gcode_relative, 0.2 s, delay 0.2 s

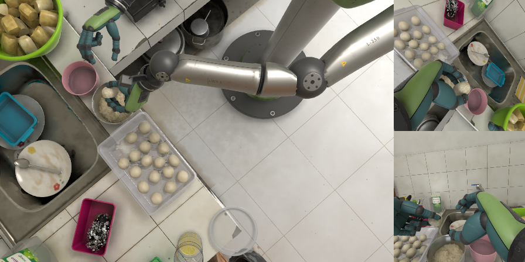R 631 -329 223, 65 56 -51, 75 -39 53, 50, tips 15 15 124, 24 79 125, 6 79 125, -10 40 66, -22 39 60. L 690 -251 200, 28 -82 -50, -64 -55 54, 25, tips 15 -26 125, 24 -65 125, 6 -65 125, -10 -41 65, -21 -39 58. Camera 689 67 1045, -9 -8 -99, -66 75 0

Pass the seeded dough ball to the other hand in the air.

T1 G91 G1 X-18.9 Y-16.2 Z5.1 A0.0 B0.0 C0.0 S49.8
T2 G91 G1 X6.1 Y38.9 Z-0.7 A2.1 B-1.9 C0.9 S22.7
